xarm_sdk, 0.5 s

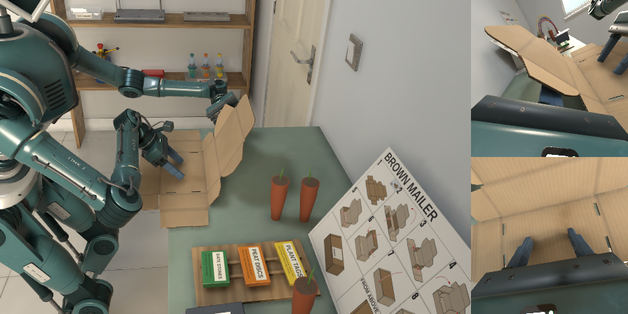R 423 -3 868, 66 0 -75, 0 -100 0, 70. L 579 98 952, 4 -99 -10, -77 4 -63, 0. Base. Camera 412 -1056 1609, 14 82 -55, 99 -14 5
right.set_servo_cartesian([422.7, -3.3, 868.2, -179.9, -41.0, -0.3])
right.set_gripper_position(541)
left.set_servo_cartesian([579.2, 97.7, 952.4, -99.1, -50.1, -170.8])
left.set_gripper_position(0)
base.move(0.0, 0.0, 0.0)

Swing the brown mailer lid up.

right.set_servo_cartesian([422.7, -3.4, 857.7, -179.8, -39.9, -0.3])
right.set_gripper_position(540)
left.set_servo_cartesian([520.9, 87.5, 969.6, -99.0, -7.7, -191.4])
